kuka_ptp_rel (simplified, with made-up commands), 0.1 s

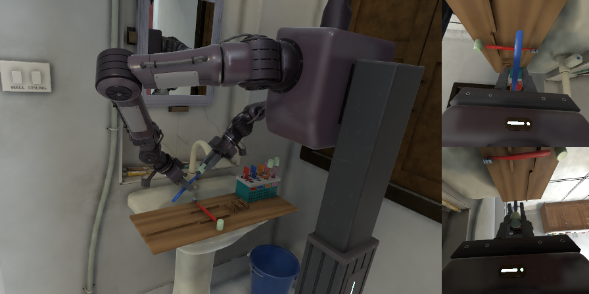R joints 75 28 -110 102 -23 -2 66, 403 105 203, 3 71 -71, -100 3 0, 22. L joints 73 61 -118 96 -24 26 34, 405 175 137, -2 -71 -71, 100 -3 0, 28. Torso joints 829. Base. Camera -432 693 623, 75 -58 -31, -58 -81 11

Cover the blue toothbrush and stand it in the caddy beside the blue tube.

R: GRIP(0.4)
L: PTP_REL {A1 0.37, A2 0.53, A3 0.00, A4 0.29, A5 -0.41, A6 0.22, A7 -0.18}
